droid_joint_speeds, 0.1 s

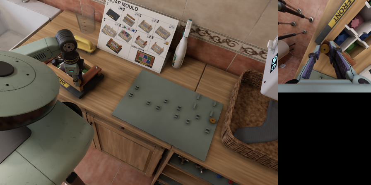R joints -113 109 57 134 54 98 -156, 443 172 103, 0 0 -100, 80 60 0, 25. Torso joints 603. Base. Camera 71 -371 911, 50 27 -82, 56 -82 7

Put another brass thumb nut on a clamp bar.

[0.08, -0.12, -0.05, 0.00, 0.05, 0.13, 0.87, 1.00, -0.004, 0.000, 0.000, 0.00]
